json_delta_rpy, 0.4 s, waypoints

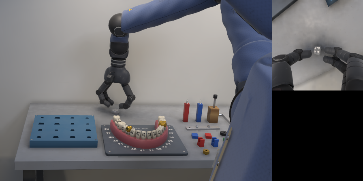R 647 -788 828, 1 0 -100, 99 -14 1, 33, tips 0 -28 158, 15 27 160, -15 27 160. Base. Camera 94 777 1420, 27 -92 -30, -95 -31 7

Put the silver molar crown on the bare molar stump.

{"arm": {"position": {"x": -1.7, "y": 0.1, "z": -27.0}, "rotation": {"roll": -0.4, "pitch": 0.1, "yaw": -1.0}, "grip": 0.21, "thumb": {"thumb_x": 0.0, "thumb_y": 0.2, "thumb_z": -0.1}, "index": {"index_x": 0.0, "index_y": 0.2, "index_z": -0.1}, "middle": {"middle_x": 0.0, "middle_y": 0.1, "middle_z": -0.1}}}
